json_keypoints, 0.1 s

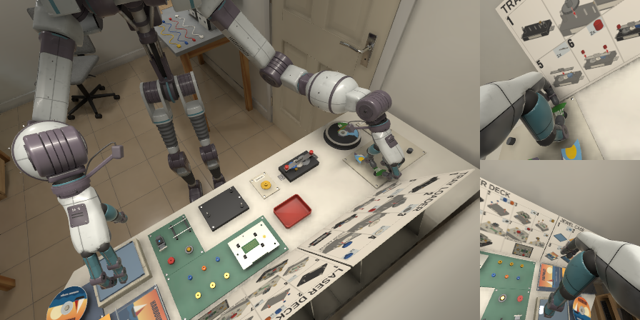R 798 -92 292, 0 0 -100, 100 0 0, 119, tips 21 -14 152, 30 130 154, 6 130 155. L 634 727 28, 2 1 -100, -93 -37 -2, 14, tips 24 -34 133, 26 -83 135, 8 -54 84. Base. Camera 1064 196 849, -61 5 -79, 21 97 -11
{"right": {"points": [798.2, -91.9, 412.1, 728.6, -91.9, 292.1, 867.6, -91.9, 292.0], "thumb": [21.3, -13.5, 151.9], "index": [29.9, 129.6, 153.6], "middle": [5.7, 130.2, 154.5]}, "left": {"points": [631.3, 726.2, 148.2, 618.0, 720.6, 27.8, 650.0, 733.5, 28.6], "thumb": [24.2, -33.6, 132.8], "index": [25.6, -82.8, 135.0], "middle": [8.4, -54.1, 84.4]}, "base": [0.0, 0.0, 0.000]}

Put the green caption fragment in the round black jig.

{"right": {"points": [798.2, -91.9, 412.3, 728.7, -91.9, 292.3, 867.7, -91.9, 292.3]}, "left": {"points": [631.0, 726.1, 150.5, 624.4, 723.2, 30.3, 642.9, 730.7, 30.8], "thumb": [24.3, -36.4, 131.8], "index": [25.7, -80.7, 133.9], "middle": [8.4, -54.0, 85.1]}}
